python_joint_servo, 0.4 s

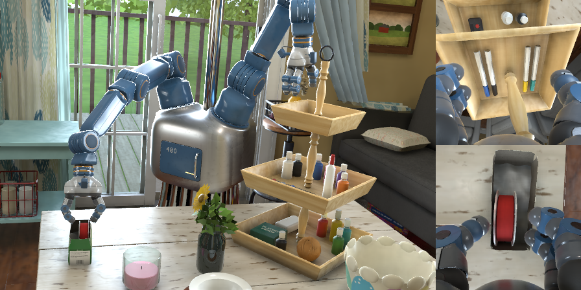R joints -13 94 -30 35 36 38 38, 697 -3 107, 32 28 -91, 66 -75 0, 42, tips 0 -33 116, 15 31 117, -15 31 117. L joints 0 -10 -28 104 -31 79 -35, 256 465 524, -10 10 -99, -97 22 12, 95, tips 0 59 116, 15 -58 118, -15 -58 118. Torso joints 18. Camera 1745 958 743, -86 -44 -27, -48 88 8
right.servo_j([-0.230, 1.636, -0.525, 0.617, 0.635, 0.660, 0.671])
right.gripper.move(0.042)
right.move_thumb(0.000, -0.033, 0.116)
right.move_index(0.015, 0.031, 0.117)
right.move_middle(-0.015, 0.031, 0.117)
left.servo_j([0.003, -0.171, -0.489, 1.819, -0.534, 1.373, -0.617])
left.gripper.move(0.095)
left.move_thumb(0.000, 0.059, 0.116)
left.move_index(0.015, -0.058, 0.118)
left.move_middle(-0.015, -0.058, 0.118)
torso.move(0.018)

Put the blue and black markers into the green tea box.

right.servo_j([-0.262, 1.561, -0.515, 0.709, 0.633, 0.652, 0.656])
right.gripper.move(0.043)
right.move_thumb(0.000, -0.034, 0.116)
right.move_index(0.015, 0.032, 0.118)
left.servo_j([0.013, -0.153, -0.509, 1.831, -0.529, 1.335, -0.631])
left.move_thumb(0.000, 0.060, 0.116)
left.move_index(0.015, -0.059, 0.118)
left.move_middle(-0.015, -0.059, 0.117)
